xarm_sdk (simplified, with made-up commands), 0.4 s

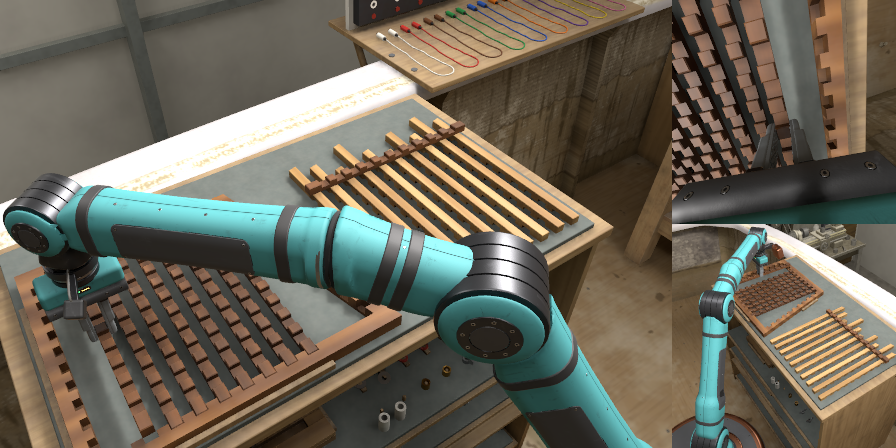R 515 730 64, -2 0 -100, -24 97 0, 17. Camera -143 564 788, 70 -22 -67, -32 -95 -2
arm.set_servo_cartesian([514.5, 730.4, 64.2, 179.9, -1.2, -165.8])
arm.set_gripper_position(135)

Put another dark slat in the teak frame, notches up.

arm.set_servo_cartesian([514.5, 730.9, 59.3, 179.8, -1.1, -165.9])
arm.set_gripper_position(4)
